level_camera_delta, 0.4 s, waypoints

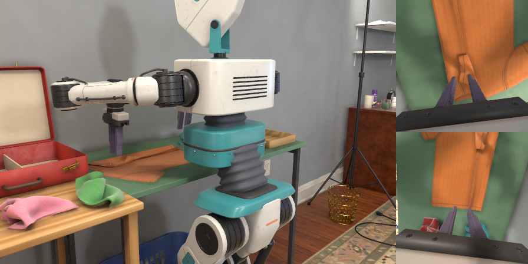R -66 296 1507, -13 98 14, -67 -19 72, 33. L -332 361 1358, -5 100 5, 68 7 -73, 36. Base. Camera 421, 0 20 98, 100 0 0

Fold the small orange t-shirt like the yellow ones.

R508483490492500492497 L491511511495500495503 B500500500
